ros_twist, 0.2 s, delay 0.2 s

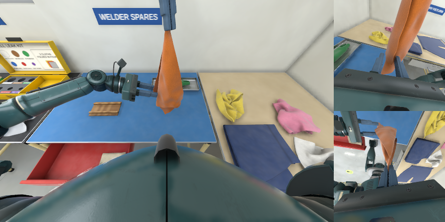R 430 -6 1258, -30 -13 -94, 42 -91 -1, 2. L 461 52 1022, 8 -95 -31, -100 -8 0, 30. Base. Head 0 52. Camera 105 0 1336, 62 0 -78, 0 -100 0

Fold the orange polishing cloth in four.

right_twist: {linear: {x: 0.000, y: 0.000, z: 0.000}, angular: {x: 0.00, y: 0.00, z: 0.00}}
right_gripper: {position: 0.000}
left_twist: {linear: {x: 0.024, y: -0.001, z: -0.002}, angular: {x: 0.00, y: 0.00, z: 0.00}}
left_gripper: {position: 0.030}
cmd_vel: {linear: {x: 0.000, y: 0.000}, angular: {z: 0.00}}
head: {pan: 0.00, tilt: 0.00}
